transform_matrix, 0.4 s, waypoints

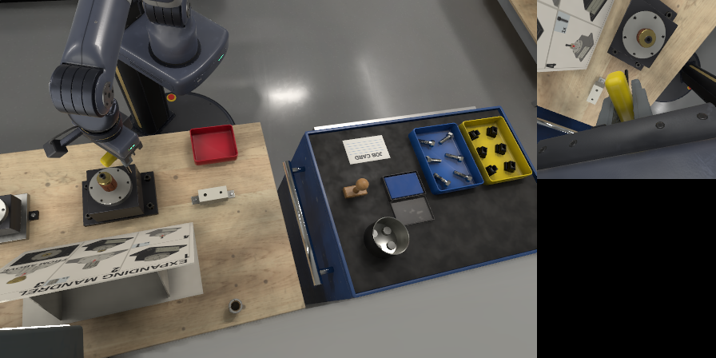R 283 -434 264, 0 -1 -100, -100 0 0, 17. Base. Camera 631 -583 936, -9 39 -92, 84 52 14
matrix: 0.005 -1.000 -0.004 0.283 -1.000 -0.005 -0.007 -0.434 0.007 0.004 -1.000 0.264; gripper: 0.017
base: 0.000 0.000 0.000

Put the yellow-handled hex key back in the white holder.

matrix: 0.139 -0.990 0.004 0.383 -0.990 -0.139 -0.002 -0.363 0.003 -0.003 -1.000 0.241; gripper: 0.000
